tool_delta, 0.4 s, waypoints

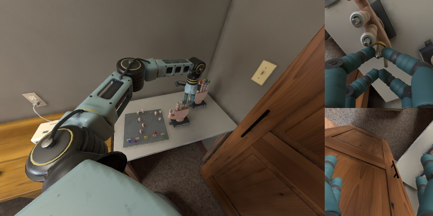R 364 47 66, 0 100 0, -78 0 63, 112, tips 19 -66 131, 19 66 131, -19 66 131, -19 -66 131. L 157 446 493, 0 100 -1, 24 1 97, 7, tips 18 11 130, 19 -12 131, -19 -6 130, -19 6 130. Base. Head 39 46. Camera 651, 0 72 70, 100 0 0

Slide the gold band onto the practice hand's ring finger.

R500500500 L501500542500500500493t500493497i500511496m500511495r500489495 B500500500 E499500
